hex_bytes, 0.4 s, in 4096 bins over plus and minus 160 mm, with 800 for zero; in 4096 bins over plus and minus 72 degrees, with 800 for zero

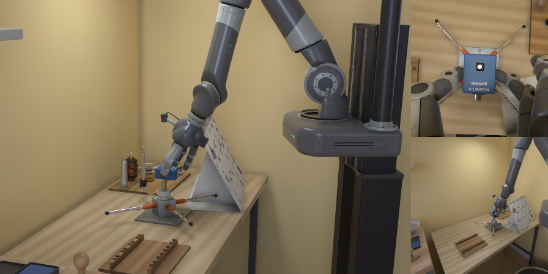R -106 492 1704, -45 88 13, 28 0 96, 49, tips 0 -37 175, 30 95 177, 0 35 177, -30 97 176. Base. Camera 656, 0 22 98, 100 -2 0

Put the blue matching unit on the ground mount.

7C7800875800800800C63800800800800800800800800800800800800800800800
